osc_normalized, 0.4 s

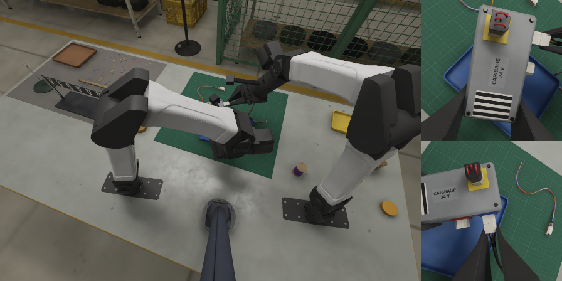R 365 7 124, 11 55 -83, 85 39 36, 13. L 282 30 92, 59 20 -79, 38 -92 5, 56. Camera -93 10 627, 50 7 -86, 14 -99 0

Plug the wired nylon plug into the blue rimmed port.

[-0.005, 0.014, 0.000, 0.005, -0.002, 0.001, 0.93, -0.004, 0.009, 0.000, -0.002, -0.001, 0.015, -0.22]
